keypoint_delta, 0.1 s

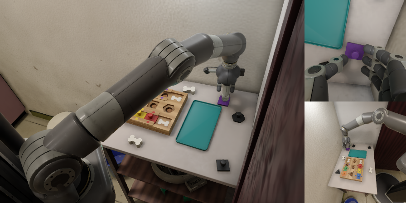R 238 852 821, 1 100 5, 24 -5 97, 34, tips 0 -29 176, 30 27 178, 0 28 178, -30 27 178. Base. Camera 914, -9 72 68, 99 12 0

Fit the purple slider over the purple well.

R499517500498500494500500503t500500500i500500500m500501500r500500500 B500500500
